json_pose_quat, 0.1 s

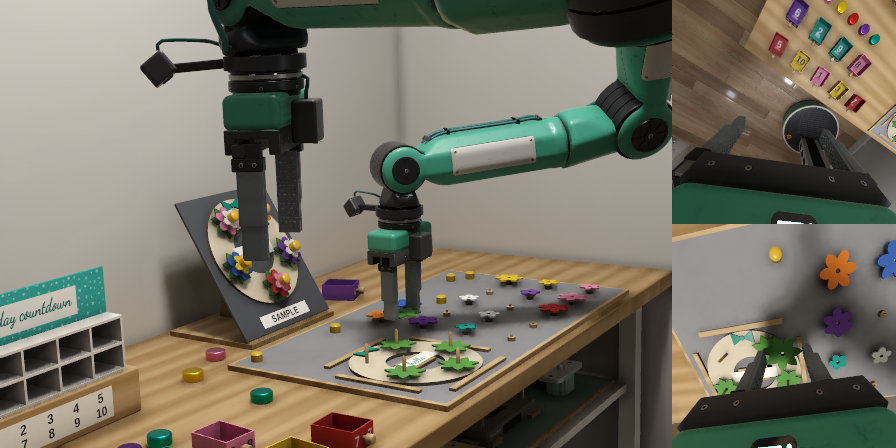R 447 -290 69, 0 0 -100, -39 -92 0, 53. L 467 363 310, 0 0 -100, 0 -100 0, 110. Base. Camera 236 1246 483, 19 -96 -18, -98 -19 -4
{"right": {"position": [0.447, -0.290, 0.069], "rotation": [0.002, 0.980, -0.201, 0.001], "gripper": 0.053}, "left": {"position": [0.467, 0.363, 0.310], "rotation": [0.001, 1.000, 0.000, -0.001], "gripper": 0.110}, "base": [0.000, 0.000, 0.000]}

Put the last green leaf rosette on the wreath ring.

{"right": {"position": [0.467, -0.235, 0.068], "rotation": [0.002, 0.979, -0.205, 0.001], "gripper": 0.049}}
